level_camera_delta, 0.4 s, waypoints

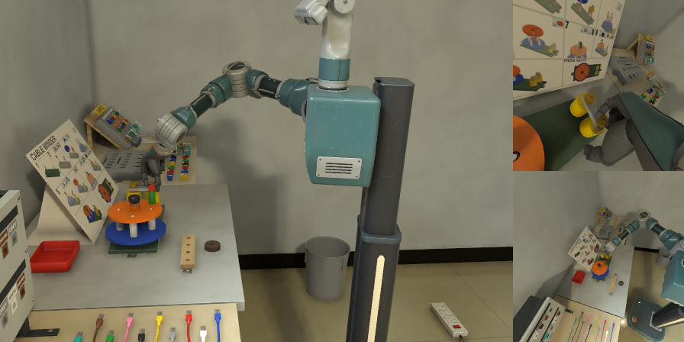R -313 526 1381, -1 100 -2, -62 1 78, 32, tips 15 12 124, 19 75 125, 6 43 74, -10 40 66, -21 39 60. Base. Camera 1456, 1 32 95, 100 -3 0

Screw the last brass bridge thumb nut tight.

R498501498502503499496t500506500i495500500m500500500r500500500l500500500 B500500498
